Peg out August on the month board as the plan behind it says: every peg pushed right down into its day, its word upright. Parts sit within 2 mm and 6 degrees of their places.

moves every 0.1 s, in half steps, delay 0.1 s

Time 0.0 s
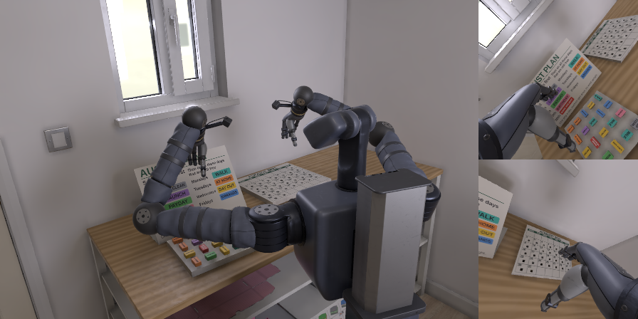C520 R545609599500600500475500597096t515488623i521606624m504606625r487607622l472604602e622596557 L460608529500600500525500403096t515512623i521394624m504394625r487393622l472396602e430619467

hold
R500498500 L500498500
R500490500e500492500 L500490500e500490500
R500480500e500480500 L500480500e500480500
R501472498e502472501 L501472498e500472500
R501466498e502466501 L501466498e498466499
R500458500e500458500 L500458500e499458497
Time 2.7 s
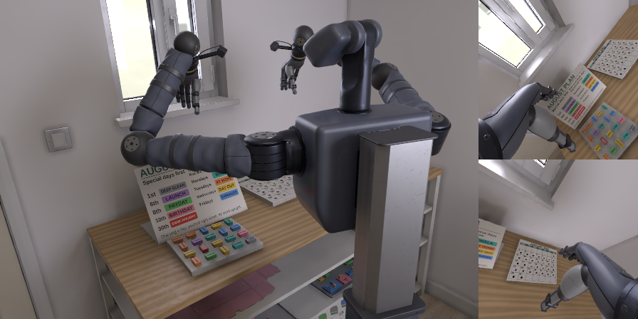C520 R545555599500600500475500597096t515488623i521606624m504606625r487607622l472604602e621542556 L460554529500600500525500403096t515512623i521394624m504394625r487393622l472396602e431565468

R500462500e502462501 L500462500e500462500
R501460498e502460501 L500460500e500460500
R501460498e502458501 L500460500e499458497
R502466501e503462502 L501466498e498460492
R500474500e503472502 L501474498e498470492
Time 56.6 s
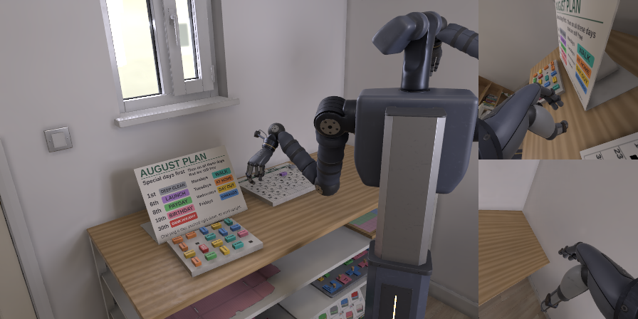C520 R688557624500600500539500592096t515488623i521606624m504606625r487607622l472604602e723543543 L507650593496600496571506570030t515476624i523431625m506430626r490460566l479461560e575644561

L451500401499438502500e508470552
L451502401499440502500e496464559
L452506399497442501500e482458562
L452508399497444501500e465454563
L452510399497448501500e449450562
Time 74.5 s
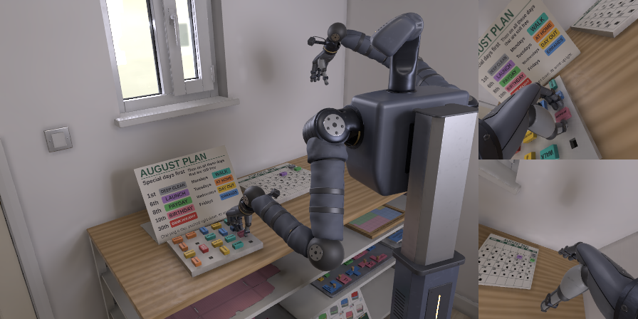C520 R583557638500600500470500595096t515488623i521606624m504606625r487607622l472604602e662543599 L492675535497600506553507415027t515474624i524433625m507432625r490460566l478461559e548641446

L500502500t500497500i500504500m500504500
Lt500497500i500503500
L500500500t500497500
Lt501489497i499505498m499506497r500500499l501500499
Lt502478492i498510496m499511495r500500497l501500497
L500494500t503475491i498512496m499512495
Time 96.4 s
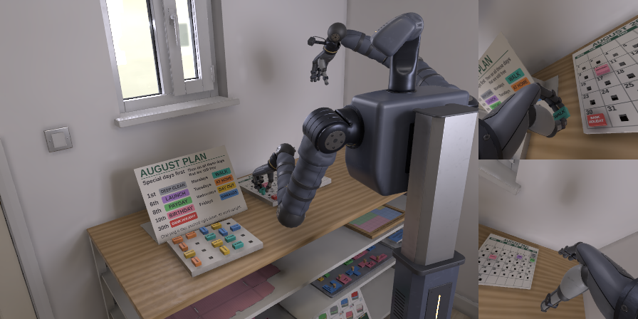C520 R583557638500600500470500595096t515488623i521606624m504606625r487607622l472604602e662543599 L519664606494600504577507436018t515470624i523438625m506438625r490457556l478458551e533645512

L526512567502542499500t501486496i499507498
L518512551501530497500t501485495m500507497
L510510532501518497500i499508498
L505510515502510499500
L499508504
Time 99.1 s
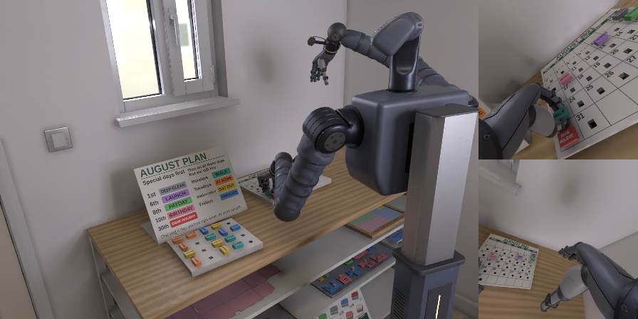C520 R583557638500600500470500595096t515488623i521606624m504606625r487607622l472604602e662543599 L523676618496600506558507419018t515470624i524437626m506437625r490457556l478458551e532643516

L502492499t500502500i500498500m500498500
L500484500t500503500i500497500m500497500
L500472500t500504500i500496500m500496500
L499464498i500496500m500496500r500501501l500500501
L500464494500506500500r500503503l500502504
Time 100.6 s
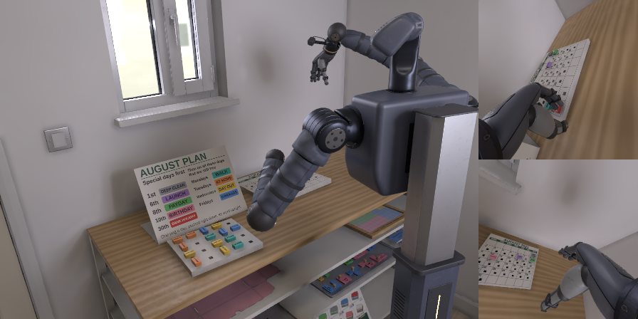C520 R583557638500600500470500595096t515488623i521606624m504606625r487607622l472604602e662543599 L536663591501600507478507403030t515476625i524431626m506431625r490459565l479460559e509637492

L540500403499560498500l500501501
L535500400499560498500
L533502399499560498500
L528502398497562499500e460442454
L522502398497562499500e464442461
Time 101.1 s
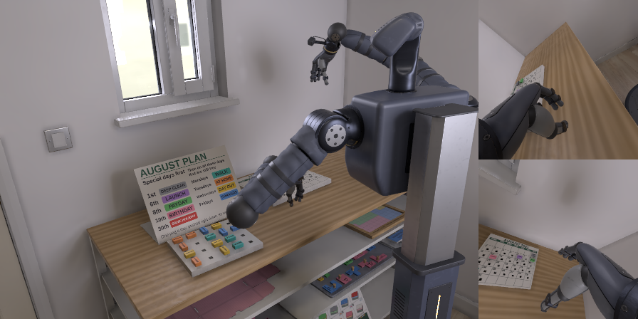C520 R583557638500600500470500595096t515488623i521606624m504606625r487607622l472604602e662543599 L546663562504600505425507434030t515476625i524431626m506431625r490460566l479461560e493621473

L514500401499562498500
L505500406499562498500
L494500409497562499500
L483502415498562501500
L469502422498562501500
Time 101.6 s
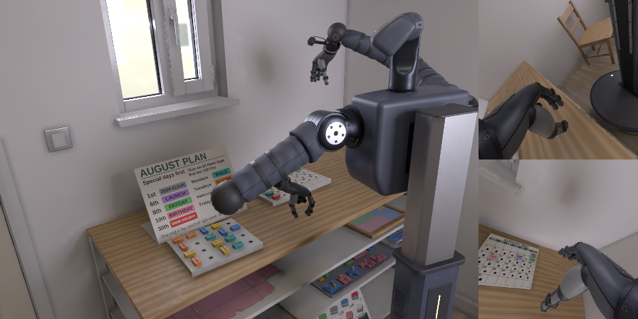C520 R583557638500600500470500595096t515488623i521606624m504606625r487607622l472604602e662543599 L547663536506600502401507485030t515476625i524431626m506431625r490460566l479461560e484604466

L456502428497562499500
L440502437497562499500
L424502447498562501500
L409500458500560500500
L401500467498556501500
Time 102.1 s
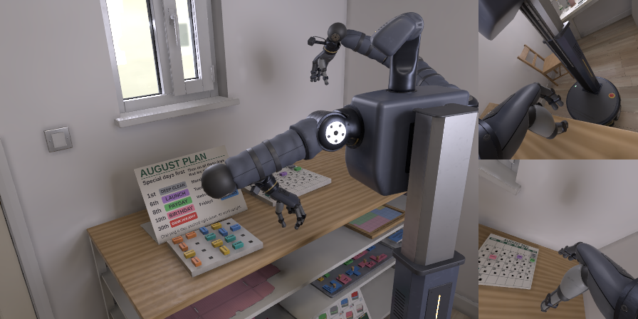C520 R583557638500600500470500595096t515488623i521606624m504606625r487607622l472604602e662543599 L530663520507600498409507541030t515476625i524431626m506431625r490460566l479461560e480592466

L396502477499552503500
L392504484499548503500
L390506491498542501500
L394510496499538503500
L404516502499534503500
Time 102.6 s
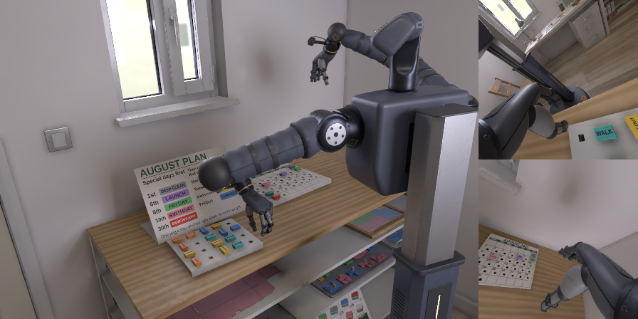C520 R583557638500600500470500595096t515488623i521606624m504606625r487607622l472604602e662543599 L502664516506600495434507575030t515476625i524431626m506431625r490460566l479461560e479590468

L417520504499528503500
L440522503499518503500
L463522502499510503500
L482516502501506502500
L494510500
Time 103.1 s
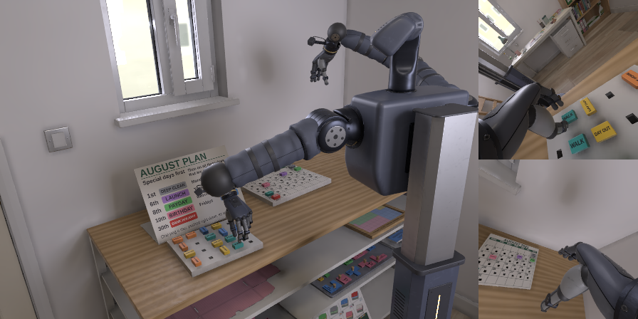C520 R583557638500600500470500595096t515488623i521606624m504606625r487607622l472604602e662543599 L488669517505600494447507585030t515476625i524431626m506431625r490460566l479461560e480596471

L497506499
hold
hold
hold
L502510499
L502522499
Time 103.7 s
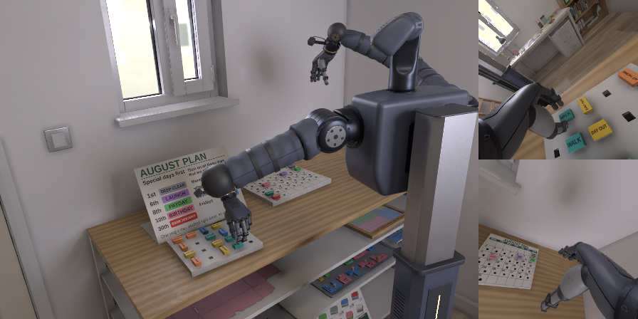C520 R583557638500600500470500595096t515488623i521606624m504606625r487607622l472604602e662543599 L487670517504600494447507585030t515476625i524431626m506431625r490460566l479461560e480596471

L499524498
L500520500t500494500i500505500m500504500
L500514500i500506500m500505500
L500508500t500494500i500506500m500505500
Lt500496499i500502499m500502499
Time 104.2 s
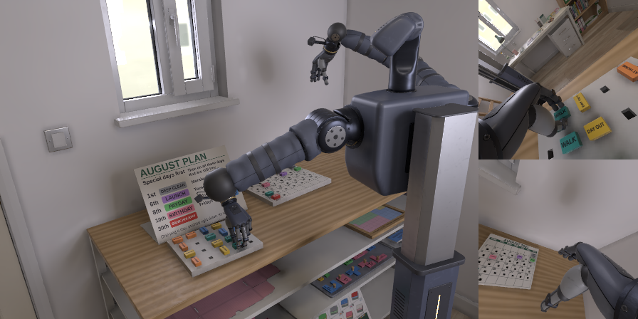C520 R583557638500600500470500595096t515488623i521606624m504606625r487607622l472604602e662543599 L488676517504600494447507585020t515471625i524436626m506435625r490460566l479461560e481600472

Lt501487496i499506498m500505498r500499498l500500498
Lt502480493i498510497m500508497r500500497l501500497
Lm499509496r500500497
Li498511497r500500497l501499497
L502494499m499509497r500500497
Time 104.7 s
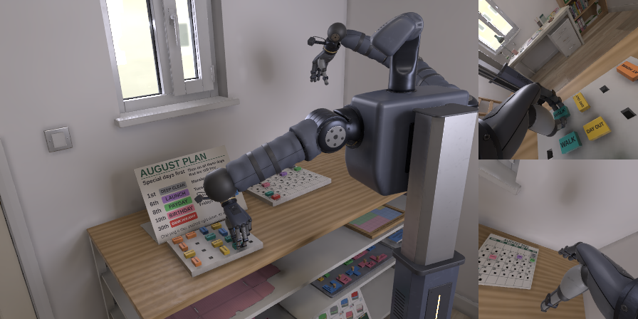C520 R583557638500600500470500595096t515488623i521606624m504606625r487607622l472604602e662543599 L487676517504600494447507585017t515468624i523436625m506436624r490460562l479461556e481600472

L500486500i499510497m500508497r500500497l500500498
L500476500t501483494r500500497l500500498
L503470501t501484495i499509497m500507497l500500498
L509464503498494501500t501485495r500499498l500499498
L519462507500484500500i499508498m500507498r500499498l500499498
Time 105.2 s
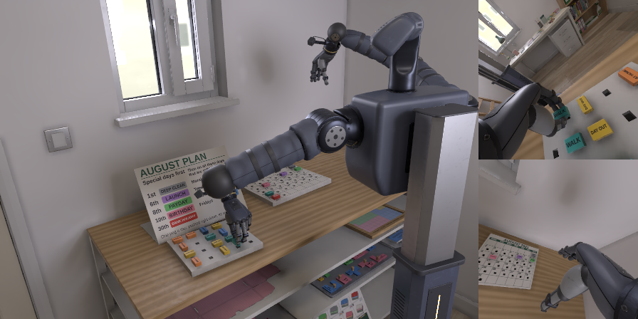C520 R583557638500600500470500595096t515488623i521606624m504606625r487607622l472604602e662543599 L488670517504600494447507584017t515469624i524437625m506436625r491460559l479460553e480597471

L531468513500470500500m500506498
L545476521500458500500r499499499l500499499
L555484527500448500500t501486496
L558490532500440500500t501487496r499499499
L558496536499438498500i499507498r500498499
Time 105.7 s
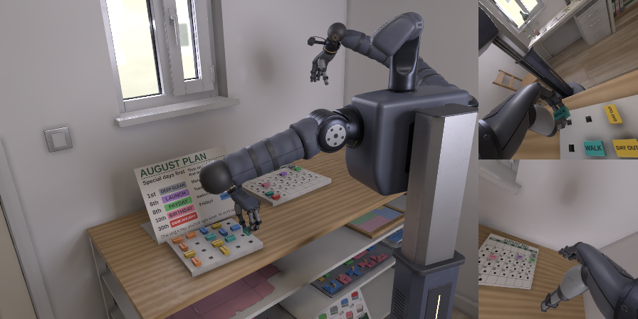C520 R583557638500600500470500595096t515488623i521606624m504606625r487607622l472604602e662543599 L501663523505600496417506555017t515469624i524437626m506436625r490458557l478459551e479592469

L557500540501438497500t501488497m500506498
L552500544502438499500
L549500547502436499500m499505498
L544500553502436499500t501488497i499506498
L539500557502438499500t501489497
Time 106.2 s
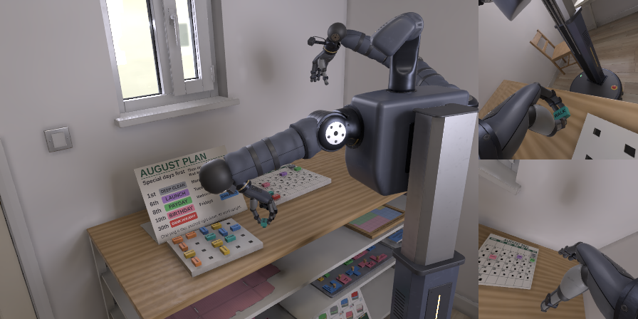C520 R583557638500600500470500595096t515488623i521606624m504606625r487607622l472604602e662543599 L514663534507600499400507506018t515469624i524437625m506436625r490457556l478459551e479591467

L532500561502438499500t501490497i499505498m500504498
L528502567502438499500
L521502573502438499500t501489497
L514500577501438502500t502486496i499507498m500506498
L507500580501440502500t502484495i499508498m500507498
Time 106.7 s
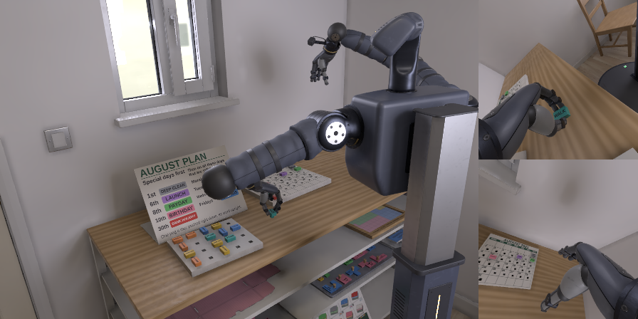C520 R583557638500600500470500595096t515488623i521606624m504606625r487607622l472604602e662543599 L521663552506600503413507450018t515469624i523437625m506436625r490457556l478459551e481595466

L502500584503442501500
L498500587503444501500t502484495i499509498
L493500590503444501500t502485495
L487500597503442501500e535576550
L483500604503440501500t501487497i499507498m499506498e544582564
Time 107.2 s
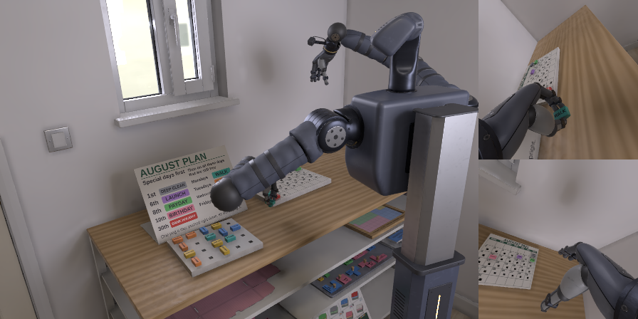C520 R583557638500600500470500595096t515488623i521606624m504606625r487607622l472604602e662543599 L520663577504600506456507411017t515469624i524437626m506436625r490457556l478459551e487613477

L482500607501440502500t501488497i499506498m499505498e550580576
L482500607501440502500t501489497
L486500605501438502500t501490497i499505498m500504498
L489500604501438504500m500503499
L493502601501438504500t501491498
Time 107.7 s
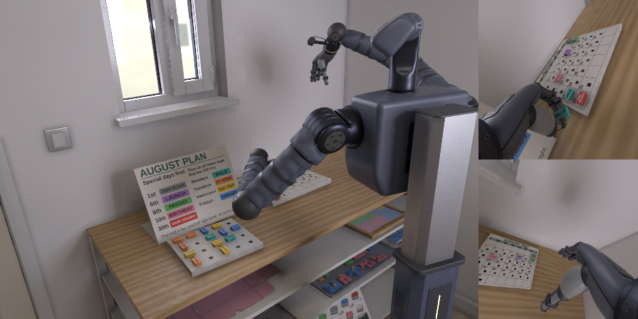C520 R583557638500600500470500595096t515488623i521606624m504606625r487607622l472604602e662543599 L516663603501600506505506400018t515469624i524437625m506436625r490457556l478459551e498628495

L497506595501438502500t502488497m500505499
L505510580499444503500t502487496i499507498m500506498
L508512565499452504500
L508512544501464504500t501488497m500505498
L507510527501478504500
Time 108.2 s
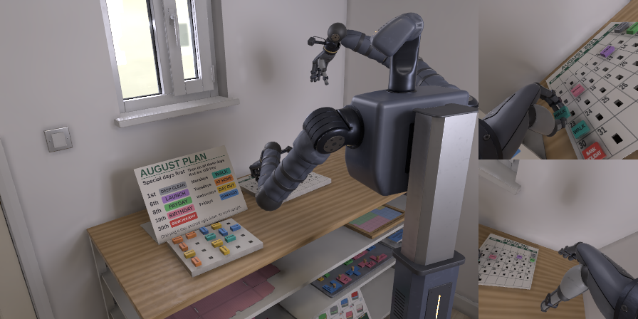C520 R583557638500600500470500595096t515488623i521606624m504606625r487607622l472604602e662543599 L516666625497600506554506416017t515469624i524437625m506436625r490457556l478459551e520635523

L502510512501490502500
L501508504
L500506500t501489497i499506499
L500502500501500502500t501490497i499505499m500504498
hold
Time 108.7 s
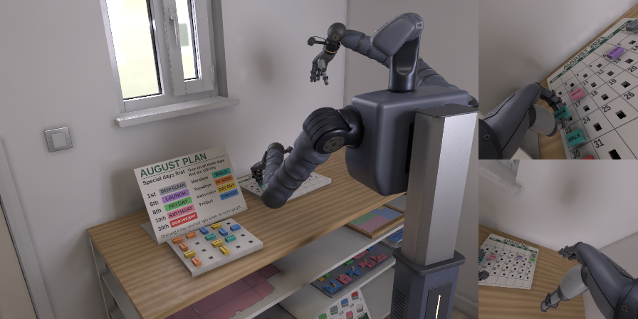C520 R583557638500600500470500595096t515488623i521606624m504606625r487607622l472604602e662543599 L517668627496600506558507419018t515469624i523437626m506436625r490457556l478459551e522635525

Lt501491498m500503499
Lt500492498
L501508497t500491498
L501516497500498500500
L501518497
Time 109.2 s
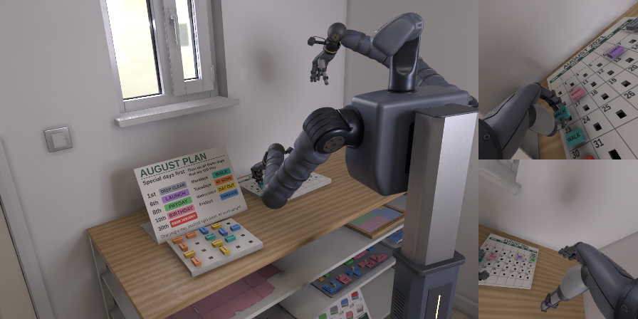C520 R583557638500600500470500595096t515488623i521606624m504606625r487607622l472604602e662543599 L517670627496600506559507419018t515469625i523437626m507436625r490457556l478459551e522636524

L502516499
L500514500t501493498i500504499
L500512500
L500508500r500500501
hold
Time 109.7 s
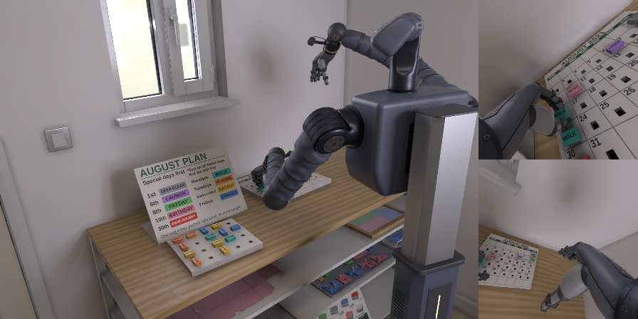C520 R583557638500600500470500595096t515488623i521606624m504606625r487607622l472604602e662543599 L517673626496600506559507419018t515470624i524437626m507436625r490457556l478459551e523636524

Lt501492498
Lt501491498r500500499
L500500500
L500506500
L500510500
L502512499
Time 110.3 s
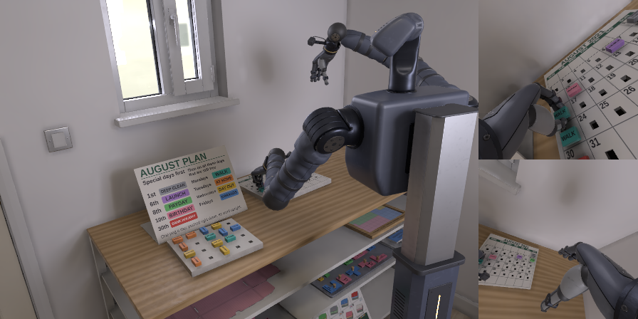C520 R583557638500600500470500595096t515488623i521606624m504606625r487607622l472604602e662543599 L517675627496600506559507420018t515469624i524437626m507436625r490457556l478459551e523637524

L502510499t502492498
L500506500t502493498
L500504500t501495499i500503499m499503499
Lt500498500i500501500m500501500
L500502500t500501500i500499500m500499500
L499494498t500502500i500498500m500498500
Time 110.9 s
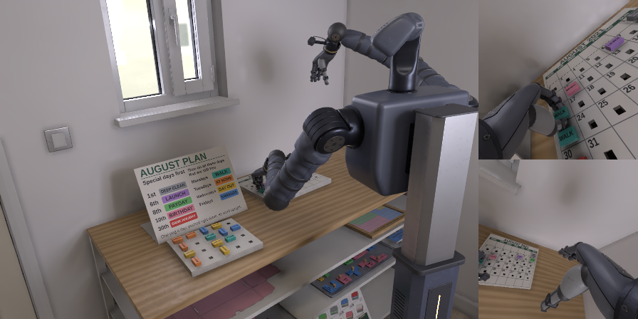C520 R583557638500600500470500595096t515488623i521606624m504606625r487607622l472604602e662543599 L517676627496600506559507420020t515470625i524436626m506435625r490457556l478459551e524637524

L499486498t500503500i500496500m500496500
L500474500t500504500i500496500m500495500
L502464499500502500500t500504500i500496500m500497500r500502503l500500503
L503462495498508501500r500502506l500501503
L505466490500516500500r500502506l501502506
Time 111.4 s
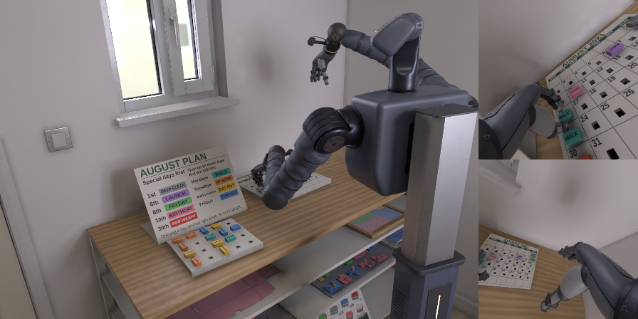C520 R583557638500600500470500595096t515488623i521606624m504606625r487607622l472604602e662543599 L517669626496600506557507418030t515475625i524431626m506430625r490459559l478459553e522636524

L508472479500530500500r500500502
L514478466500542500500r500500502l500500503e454492460
L523484453500552500500r500501503l500500502
L531492440499558498500
L536498430499562498500r500500502
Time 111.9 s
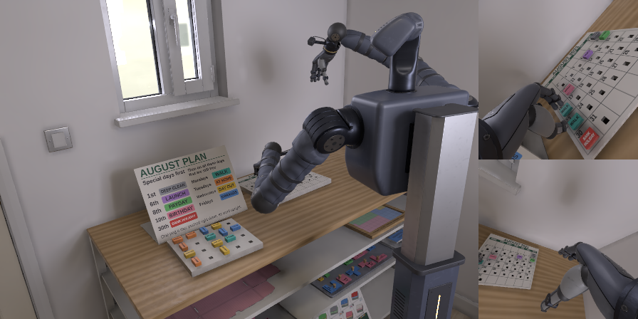C520 R583557638500600500470500595096t515488623i521606624m504606625r487607622l472604602e662543599 L522663616498600507520507402030t515476625i524430626m506430625r490460565l479461559e510634512

L539500425499562498500l500500501
L541500418499562498500r500500501
L543500411499562498500
L543500404499562498500
L540500401499562498500
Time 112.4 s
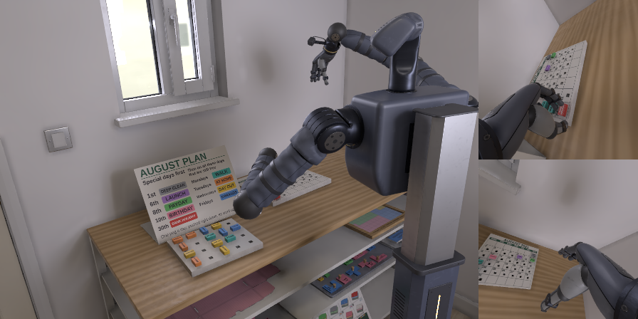C520 R583557638500600500470500595096t515488623i521606624m504606625r487607622l472604602e662543599 L533663593502600507463507407030t515476625i524430626m506430625r490460566l478461560e496626493

L537500400499562498500
L533502399499562498500
L526502399497562499500
L520500399497562499500
L512500401499562498500
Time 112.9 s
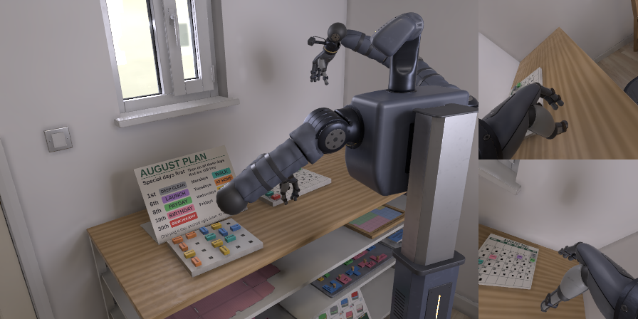C520 R583557638500600500470500595096t515488623i521606624m504606625r487607622l472604602e662543599 L542663566505600504419507442030t515476625i524430626m506430625r490460566l478461560e486613480

L505502404499564498500
L492502410497564499500
L481500416498562501500
L467502422498562501500
L454502429497562499500
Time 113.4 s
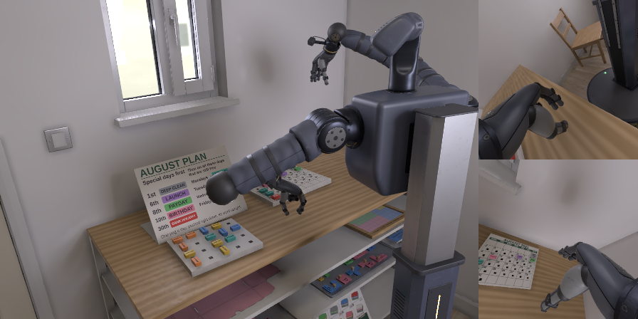C520 R583557638500600500470500595096t515488623i521606624m504606625r487607622l472604602e662543599 L538663542506600501400506497030t515476625i524430626m506430625r490460566l478461560e481601473

L438500438497562499500
L422500447498562501500
L409500458498560501500
L400502469498558501500
L395502479498552501500
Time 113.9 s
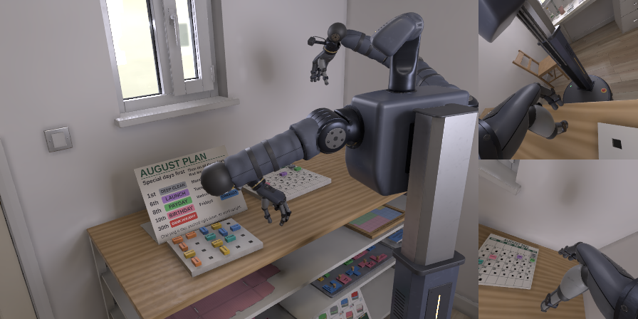C520 R583557638500600500470500595096t515488623i521606624m504606625r487607622l472604602e662543599 L520663529507600497411507546030t515476625i524430626m506430625r490460566l478461560e479596473

L393502488498548501500
L391506495499544503500
L393510501499538503500
L404516503499532503500
L420520505499528503500e498506528
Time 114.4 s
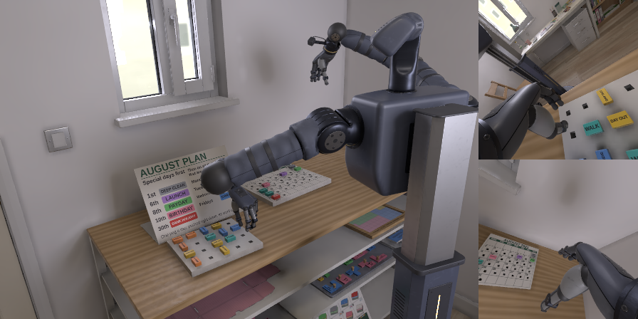C520 R583557638500600500470500595096t515488623i521606624m504606625r487607622l472604602e662543599 L492665527505600495437507577030t515476625i524430626m506430625r490460566l478461560e479596477

L440522504501520502500e498502526
L461520504501512502500
L482516502
L494510502
hold
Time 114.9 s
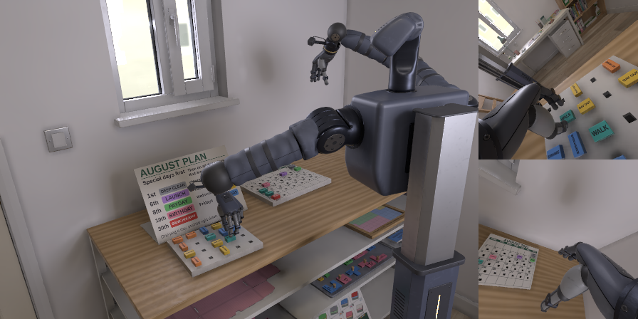C520 R583557638500600500470500595096t515488623i521606624m504606625r487607622l472604602e662543599 L480670528504600494447507585030t515476625i524430626m506430625r490460566l478461560e479598482

hold
L500500500
hold
L500502500
L500510500
L502520499
L500524500
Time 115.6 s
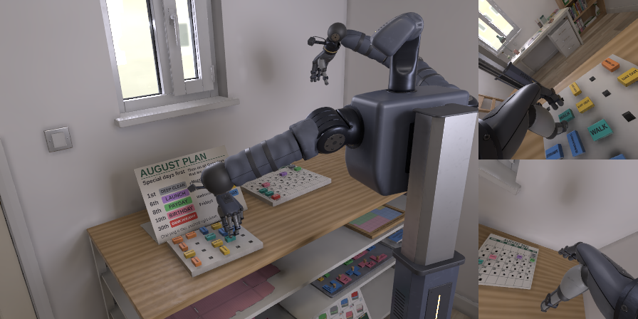C520 R583557638500600500470500595096t515488623i521606624m504606625r487607622l472604602e662543599 L480671528504600494447507585030t515476625i524430626m506430625r490460566l478461560e479599482

L500520500t500495500i500505500m500504500
L501514502t500494500i500506500m500505500
L500508500t500494500i500506500m500505500
L500504500t500497499i499503499m500502499
Lt501489497i499506498m500505498r500499498l501500498
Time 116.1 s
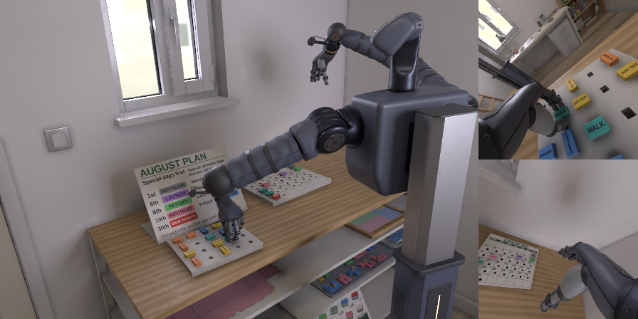C520 R583557638500600500470500595096t515488623i521606624m504606625r487607622l472604602e662543599 L480676528504600494447507585021t515471625i524436626m506435625r490460566l478461560e480602484

Lt502481494i498509497m500508497r500500497
Lt502479493i499510497m499509497r500500497l501500497
Lr500500497
L502492499i499511497r500500497l500500498
L502484499t502482494i498510497r500500497l500500498
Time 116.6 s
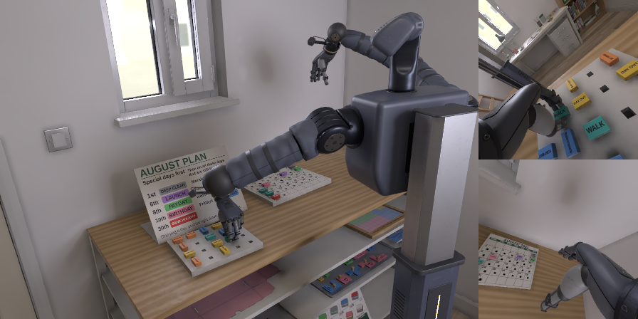C520 R583557638500600500470500595096t515488623i521606624m504606625r487607622l472604602e662543599 L481676528504600494447507585017t515468624i524437625m506436625r490460562l479460556e480601483

L500476500t502483494m500508497r500500497l500500498
L501470502t502484495i498509497r500500497l500499498
L508466504500492500500t502485495i499508497m500507497l500499498
L519464507500482500500i499508498r499499498l500499498
L533468512500470500500t502486496m500506498l500499498
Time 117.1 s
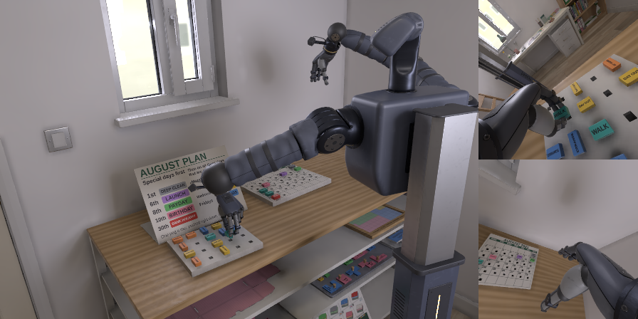C520 R583557638500600500470500595096t515488623i521606624m504606625r487607622l472604602e662543599 L482668529504600495444507582017t515469624i524437625m506437625r491460558l479459553e479598481

L544474519500458500500t502485496r500499499
L554484525499448498500
L558492532499442498500t502486496r500498499
L558496536500438500500t501487496i499507498
L557498539500436500500t501489497i499506498m500505498
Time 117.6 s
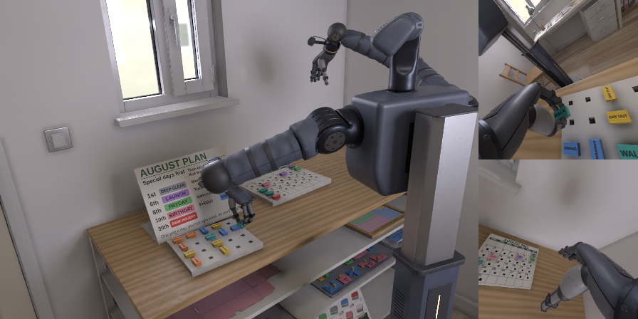C520 R583557638500600500470500595096t515488623i521606624m504606625r487607622l472604602e662543599 L495663536506600496414507550017t515469624i524437625m506436625r490458556l478459551e479597478

L553500542502436499500t501490497
L548502545502438499500m500504498
L542500552502438499500i499505498
L539500555502436499500t501488497
L532500561502436499500t501486496i499507498m499506498e500498494
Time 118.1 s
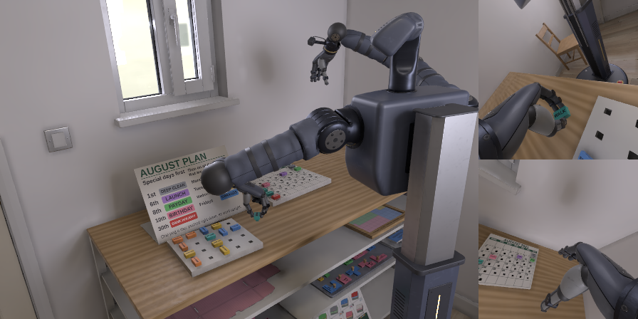C520 R583557638500600500470500595096t515488623i521606624m504606625r487607622l472604602e662543599 L507663547506600500400506499018t515469624i523437625m507436625r490457556l478459551e479596475

L525500565502436499500t502484495i499508498m499507498e501502502
L521500571502438499500t502484495i499509498e502510508
L516500577502438499500
L507500582503440501500t502485495
L502500584503442501500t502486496i499507498
